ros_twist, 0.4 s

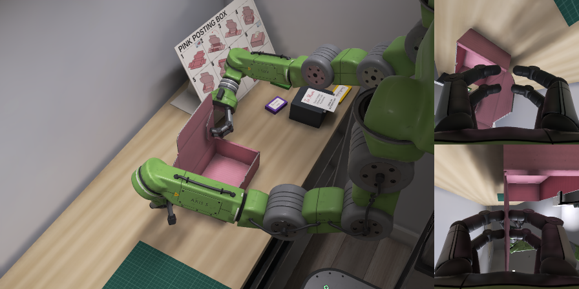R 592 -39 134, -9 90 -42, -99 -10 0, 2, tips 18 -9 128, 18 10 129, -18 10 129, -18 -10 128. L 550 205 139, 12 -46 -88, 79 58 -20, 17, tips 18 17 130, 18 -16 130, -18 -16 130, -18 16 130. Base. Camera 24 890 1287, 34 -58 -74, -87 -50 0

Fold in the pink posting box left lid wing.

right_twist: {linear: {x: 0.000, y: 0.000, z: 0.000}, angular: {x: 0.00, y: 0.00, z: 0.00}}
right_gripper: {position: 0.000}
right_thumb: {thumb_x: 0.000, thumb_y: 0.000, thumb_z: 0.000}
right_index: {index_x: 0.000, index_y: 0.000, index_z: 0.000}
right_middle: {middle_x: 0.000, middle_y: 0.000, middle_z: 0.000}
right_ring: {ring_x: 0.000, ring_y: 0.000, ring_z: 0.000}
left_twist: {linear: {x: 0.108, y: 0.032, z: 0.046}, angular: {x: -0.23, y: -0.62, z: -0.53}}
left_gripper: {position: 0.018}
left_thumb: {thumb_x: 0.000, thumb_y: 0.000, thumb_z: 0.000}
left_index: {index_x: 0.000, index_y: -0.003, index_z: 0.001}
left_middle: {middle_x: 0.000, middle_y: -0.003, middle_z: 0.001}
left_ring: {ring_x: 0.000, ring_y: 0.003, ring_z: 0.001}
cmd_vel: {linear: {x: 0.000, y: 0.000}, angular: {z: 0.000}}
